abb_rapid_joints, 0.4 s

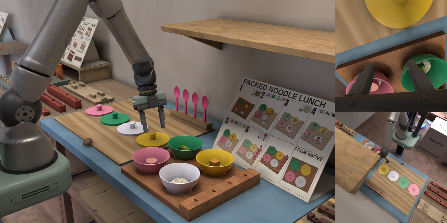R joints 5 29 13 117 -32 41 -44, 485 -10 113, 0 -25 -97, 97 -23 6, 56. Torso joints 500. Base. Camera -238 -1023 650, 57 74 -36, 79 -62 -2
MoveAbsJ [4.7,29.1,12.7,117.3,-32.5,40.9,-43.5], vmax, fine, tool0;
g_MoveTo 56.4;
Set_torso [499.6];
Set_base [0.0,0.0,0.0];

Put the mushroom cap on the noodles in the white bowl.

MoveAbsJ [-1.9,24.0,12.7,127.2,-26.8,31.8,-24.7], vmax, fine, tool0;
Set_base [0.0,-0.1,0.0];
